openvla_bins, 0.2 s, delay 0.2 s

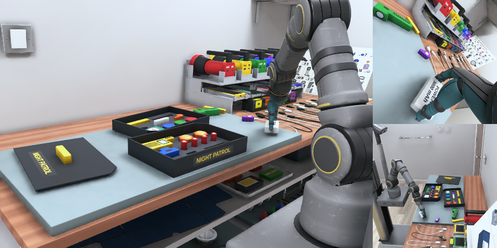R 280 -2 1116, -4 96 28, 26 -26 93, 79, tips 12 -5 105, 18 87 105, 3 85 106. Base. Camera 360, 4 -96 -29

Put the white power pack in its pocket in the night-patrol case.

98 129 94 128 150 135 201 128 128 128 128 128 128 128 128 128 128 128 128
